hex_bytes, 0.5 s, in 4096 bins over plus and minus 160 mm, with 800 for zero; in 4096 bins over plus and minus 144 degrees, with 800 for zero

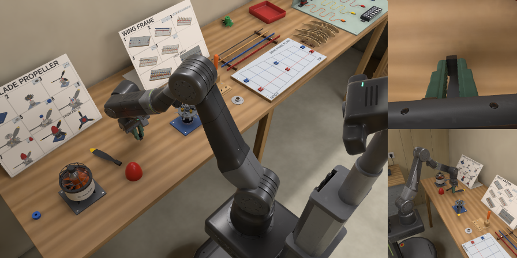R -213 1010 872, 8 100 3, -71 7 -70, 13. Base. Camera 1068, 0 75 67, 100 0 0

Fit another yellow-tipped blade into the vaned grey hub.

8A622856B7E27F27FFFFF800800800
